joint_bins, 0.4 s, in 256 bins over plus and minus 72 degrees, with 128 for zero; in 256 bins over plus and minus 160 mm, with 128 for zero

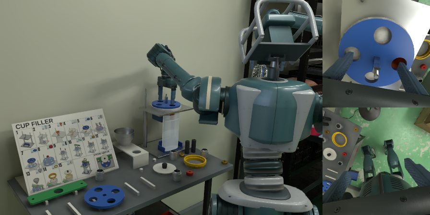R joints 144 17 -92 93 143 -100 81, 288 -12 514, 0 0 -100, 0 -100 0, 110. L joints -48 134 27 69 128 -77 -38, 518 453 279, -2 1 -100, -64 -77 0, 90. Torso joints 336. Base. Camera -1115 185 705, 95 17 -27, 19 -98 3

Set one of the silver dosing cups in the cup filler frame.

128 128 128 128 128 128 128 255 128 128 128 128 128 128 128 209 130 128 128 128
